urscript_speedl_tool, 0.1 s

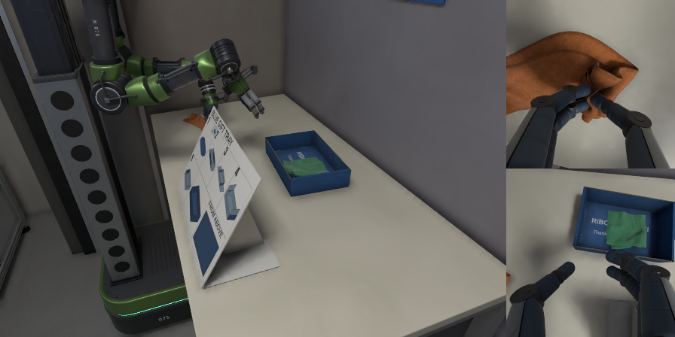R -12 424 1045, 47 87 15, 45 -9 -89, 42, tips 0 -30 145, 12 29 147, -12 29 146. L -199 592 1302, -5 99 10, 44 11 -89, 0, tips 0 8 144, 12 -8 145, -12 -8 145. Base. Camera 625, -2 53 85, 100 4 0

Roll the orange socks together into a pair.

speedl(in_tool([0.000, 0.000, 0.000, 0.00, 0.00, 0.00]), a=5) # right
rq_move(168) # right
set_thumb([0.000, 0.000, 0.000]) # right
set_index([0.000, 0.000, 0.000]) # right
set_middle([0.000, 0.000, 0.000]) # right
speedl(in_tool([0.002, 0.009, 0.001, -0.61, -0.07, 0.01]), a=5) # left
rq_move(252) # left
set_thumb([0.000, 0.071, 0.013]) # left
set_index([0.000, -0.060, 0.010]) # left
set_middle([0.000, -0.069, 0.011]) # left
set_base([0.000, 0.000, 0.00])
